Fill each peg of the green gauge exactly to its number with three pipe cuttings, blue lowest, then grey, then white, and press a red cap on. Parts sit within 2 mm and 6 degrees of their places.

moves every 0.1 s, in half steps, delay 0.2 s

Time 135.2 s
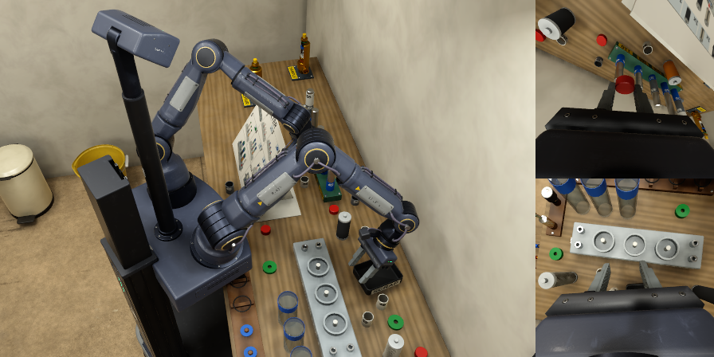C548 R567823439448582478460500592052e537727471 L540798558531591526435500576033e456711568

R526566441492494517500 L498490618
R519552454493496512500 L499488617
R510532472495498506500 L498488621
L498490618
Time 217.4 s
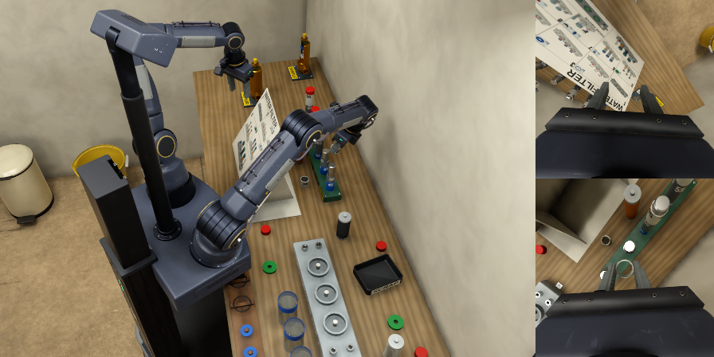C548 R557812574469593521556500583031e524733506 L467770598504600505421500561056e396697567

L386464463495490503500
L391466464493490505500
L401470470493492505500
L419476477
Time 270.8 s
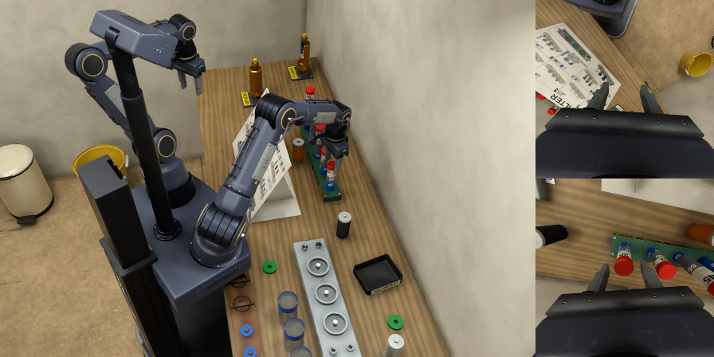C548 R556819557500600500457500590056e507721510 L436761590500600500417500555056e377698539

hold
hold
R500500497
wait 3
R498472493
R494446485503500500500
R484436462e473452463
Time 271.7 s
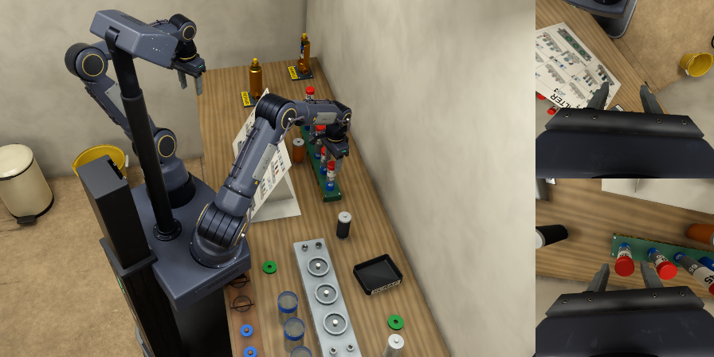C548 R556816557500600500457500590056e507721510 L436761590500600500417500555056e377698539

R475446435
R469460414500502500500
R467472403
R464478400499502502500
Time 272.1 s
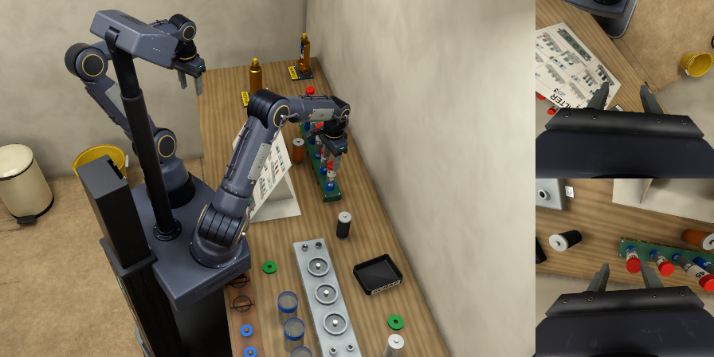C548 R552807546501600501457499590056e501710500 L436761590500600500417500555056e377698539

R466478399
R462476396500502500500
R464476397500502500500
R463478399
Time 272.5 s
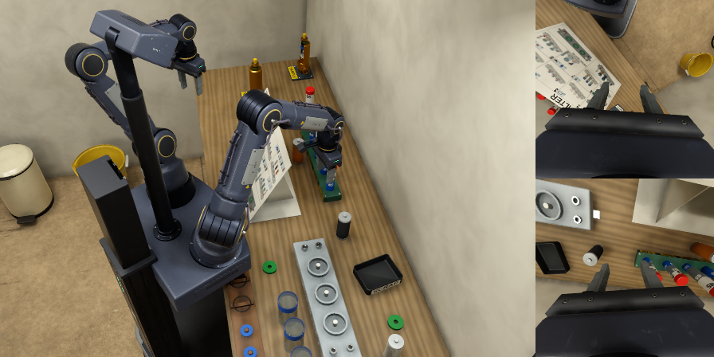C548 R544802523501600501458499591056e495700483 L436761590500600500417500555056e377698539

R464478400497502500500
R468480411
R474484426
R485492458
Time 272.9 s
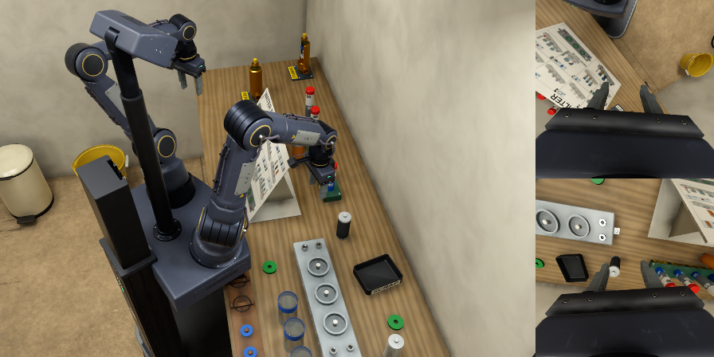C548 R537798504501600501459499591056e490694463 L436761590500600500417500555056e377698539

R492496484
hold
R500498500500502500500
hold
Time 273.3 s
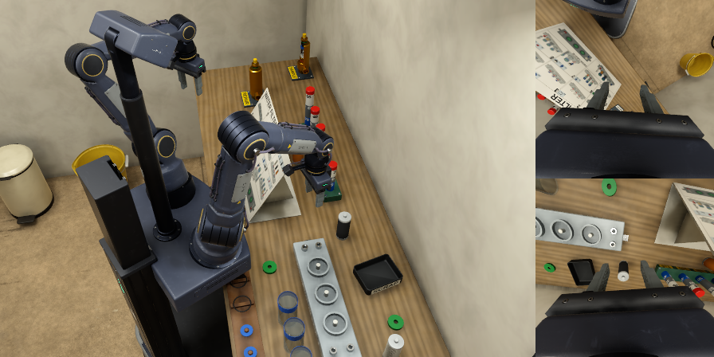C548 R536797500500600500459500591056e488694457 L436761590500600500417500555056e377698539

hold
R498500499
hold
hold
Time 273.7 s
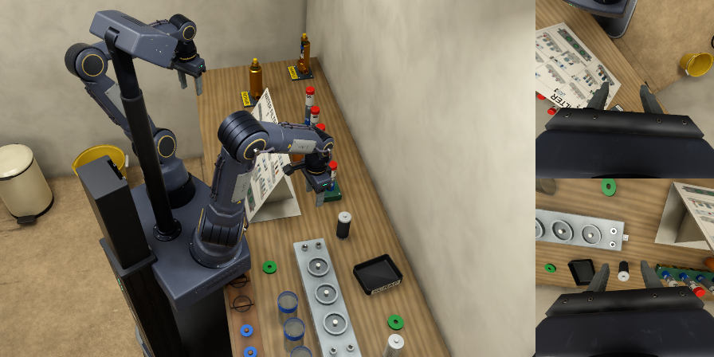C548 R536797500500600501460500592056e488694457 L436761590500600500417500555056e377698539

hold
hold
hold
hold
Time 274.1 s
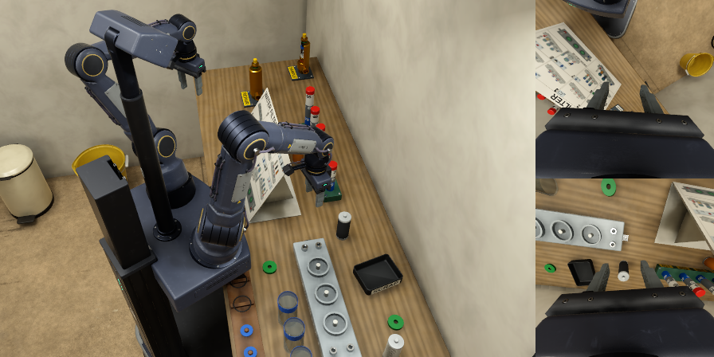C548 R536797500500600500460500592056e488694457 L436761590500600500417500555056e377698539

hold
hold
hold
hold
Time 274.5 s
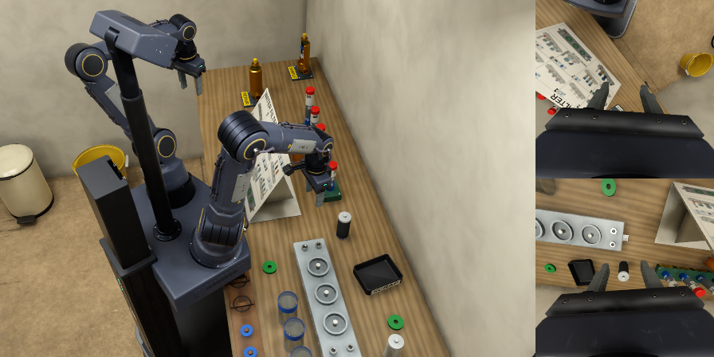C548 R536797500500600500460500592056e488694457 L436761590500600500417500555056e377698539

done
